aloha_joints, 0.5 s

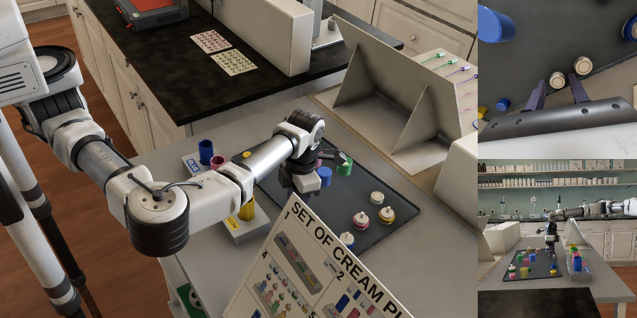R joints 83 89 -96 106 -92 85 -147, 659 -247 888, -1 0 -100, -18 -98 0, 43. Torso joints 678. Base. Camera 227 -791 1654, 34 66 -67, 87 -49 -3
[1.454, 1.551, -1.677, 1.847, -1.612, 1.479, -2.570, 0.39, 0.678, 0.000, 0.000, 0.000]

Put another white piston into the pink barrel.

[1.456, 1.560, -1.668, 1.854, -1.603, 1.485, -2.566, 0.17, 0.678, 0.000, 0.000, 0.000]
